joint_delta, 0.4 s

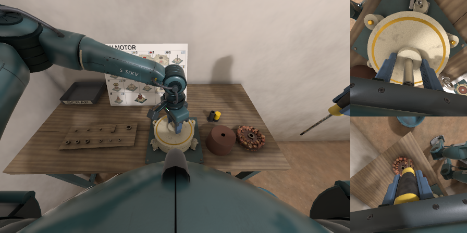R joints 125 87 -93 119 -71 115 -33, 310 -390 294, 1 3 -100, -94 35 0, 29. L joints 104 13 -113 103 -80 69 26, 393 4 95, 0 0 -100, 86 52 0, 48. Torso joints 388. Base. Head 0 50. Camera 107 0 492, 64 0 -77, 0 -100 0

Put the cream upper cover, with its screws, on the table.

R500500500500500500500472 L510504509503510510497490 B500500500
